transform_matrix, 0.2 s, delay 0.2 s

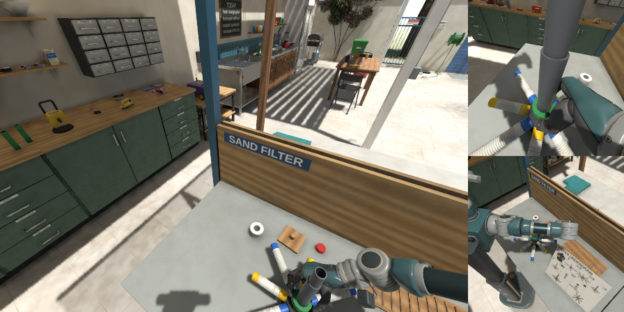R 278 -237 120, -33 36 -87, 74 67 0, 55, tips 15 11 124, 24 81 126, 6 81 126, -10 41 56, -22 42 51. Base. Camera 136 -18 769, 79 -11 -61, -14 -99 0
matrix: -0.590 0.739 -0.325 0.278 0.645 0.674 0.361 -0.237 0.486 0.003 -0.874 0.120; gripper: 0.055; thumb: 0.015 0.011 0.124; index: 0.024 0.081 0.126; middle: 0.006 0.081 0.126; ring: -0.010 0.041 0.056; little: -0.022 0.042 0.051
base: 0.000 0.000 0.000

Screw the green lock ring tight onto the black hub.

matrix: -0.876 0.045 -0.479 0.279 0.036 0.999 0.029 -0.233 0.480 0.009 -0.877 0.120; gripper: 0.063; thumb: 0.015 0.008 0.124; index: 0.024 0.087 0.125; middle: 0.006 0.086 0.126; ring: -0.010 0.040 0.062; little: -0.021 0.039 0.058
